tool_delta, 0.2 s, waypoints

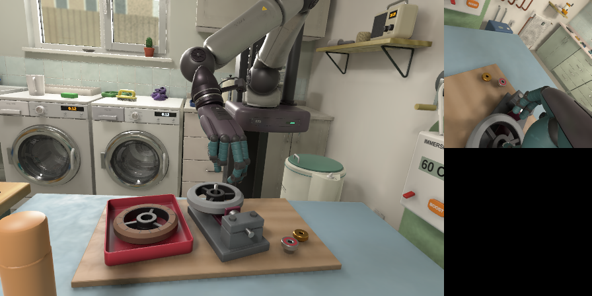R 24 205 541, 0 100 -1, 56 -1 -83, 47, tips 15 16 124, 24 79 125, 6 77 125, -10 41 66, -21 39 60. Camera 330, 2 28 96, 100 -7 0

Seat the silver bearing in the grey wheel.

R522567499501500500497t500501500i500497500m500498500r500500499l500500500
